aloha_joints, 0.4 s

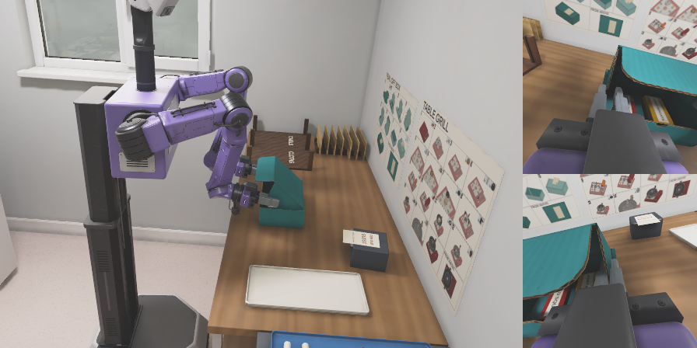R joints 109 -18 27 114 -6 117 -52, 492 -60 98, 98 -9 -17, -10 -99 -2, 6. L joints 112 -9 11 129 -33 123 -44, 470 163 105, 98 -6 -17, -5 -100 3, 16. Torso joints 792. Base. Camera 346 -1370 835, 6 90 -43, 100 -4 6
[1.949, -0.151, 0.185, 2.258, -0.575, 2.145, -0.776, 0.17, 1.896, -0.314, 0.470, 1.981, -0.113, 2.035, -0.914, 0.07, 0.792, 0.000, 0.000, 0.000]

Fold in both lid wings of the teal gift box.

[2.415, 0.137, -0.016, 2.471, -0.610, 1.241, -0.290, 0.11, 1.893, -0.316, 0.466, 1.981, -0.117, 2.039, -0.909, 0.00, 0.792, 0.000, 0.000, 0.000]
